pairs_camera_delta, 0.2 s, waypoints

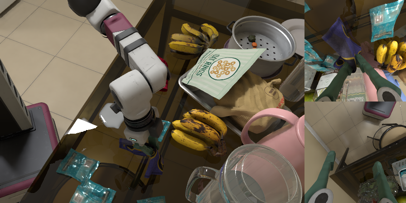R -546 300 312, -10 55 83, 91 -28 30, 100. L -1 118 678, 21 65 73, 42 -73 54, 2. Camera 1459, 10 -55 -83

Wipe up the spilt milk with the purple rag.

R: position x=+0 y=+0 z=+0 rotation rx=-0.1 ry=+0.0 rz=+0.0 | L: position x=-25 y=-33 z=+6 rotation rx=+1.0 ry=-1.9 rz=+1.4 grip=+3
